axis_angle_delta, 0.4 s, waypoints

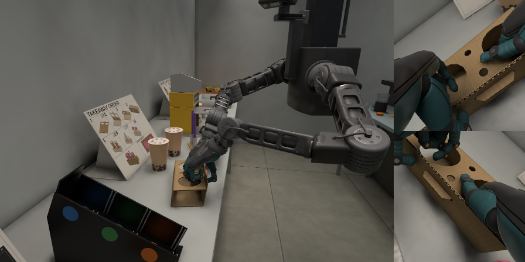R 486 246 782, -19 11 -98, 87 48 -11, 0, tips 53 106 70, 21 103 125, 0 88 123, -14 106 118. L 502 373 811, -5 0 -100, -100 4 5, 20, tips 16 -20 109, 18 -67 106, 6 -43 70, -10 -40 62. Camera 515 1174 1246, 0 -96 -30, -100 0 0

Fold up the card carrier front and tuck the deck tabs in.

right position: -0.5 -0.4 -1.1; rotation: -0.64 0.77 -0.05 2.1; thumb: 0.2 -0.2 0.2; index: 0.0 0.1 0.0; middle: 0.0 0.1 0.0; ring: 0.3 -0.8 0.5
left position: -0.2 -0.1 -0.1; rotation: 0.09 0.95 0.30 0.2; gripper: 2.0; thumb: 0.1 -0.2 -0.3; index: -0.1 -0.4 0.2; middle: 0.0 0.0 0.4; ring: 0.0 0.0 0.4
